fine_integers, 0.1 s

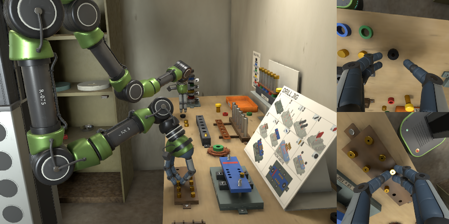R 415 -89 32, -4 3 -100, -86 50 5, 2, tips 0 -12 145, 12 11 147, -12 5 145. L 485 655 58, 1 0 -100, 4 100 0, 45, tips 0 32 145, 12 -31 147, -12 -31 147. Base. Camera 372 -987 531, 2 96 -29, 100 -3 -4
41456,-8898,3163,15532,-27034,-689,237,0,-1180,14467,1151,1056,14717,-1152,479,14510,48499,65532,5755,565,31347,-23,4547,0,3201,14531,1151,-3060,14664,-1152,-3051,14658,0,0,0

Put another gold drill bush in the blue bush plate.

42458,-9045,6216,15576,-27109,-457,0,0,-659,14254,1151,315,14436,-1152,388,14482,48491,65536,5767,564,31345,-23,4600,0,3230,14535,1151,-3036,14660,-1152,-3032,14633,11,-12,-3
